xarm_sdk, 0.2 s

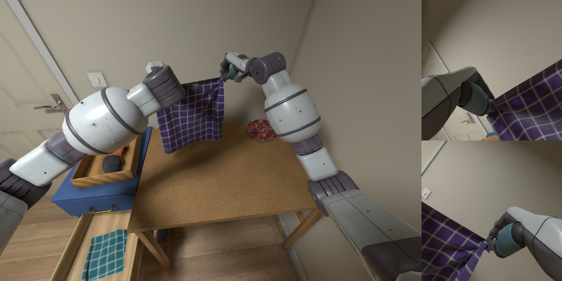R 898 -167 1247, 61 22 -76, 72 24 65, 0, tips 22 57 150, 30 68 153, 5 69 153. L 801 118 1244, 60 22 -77, -72 -25 -64, 0, tips 17 -50 154, 26 -63 155, 6 -63 155. Base. Head -7 41. Camera 166 -10 1506, 75 -9 -66, -12 -99 0
right.set_servo_cartesian([898.2, -166.9, 1247.3, 139.7, -0.4, 108.9])
right.set_gripper_position(0)
right.move_thumb(21.5, 56.8, 149.8)
right.move_index(30.0, 68.4, 153.2)
right.move_middle(5.5, 68.5, 153.3)
left.set_servo_cartesian([801.1, 117.7, 1244.4, -140.0, 0.4, -70.6])
left.set_gripper_position(0)
left.move_thumb(17.0, -50.0, 153.6)
left.move_index(26.0, -62.7, 154.6)
left.move_middle(5.7, -62.8, 154.8)
base.move(0.0, 0.0, 0.0)
head.move(-6.9, 41.3)

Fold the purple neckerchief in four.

right.set_servo_cartesian([898.3, -167.1, 1247.3, 139.7, -0.4, 108.9])
right.move_thumb(23.9, 70.7, 143.5)
right.move_index(28.9, 57.0, 148.8)
right.move_middle(6.5, 63.2, 150.9)
left.set_servo_cartesian([801.0, 117.9, 1244.4, -140.0, 0.5, -70.6])
left.move_thumb(24.1, -79.3, 141.7)
left.move_index(28.4, -44.2, 146.6)
left.move_middle(6.7, -52.6, 149.9)
base.move(-0.1, 0.1, 0.0)
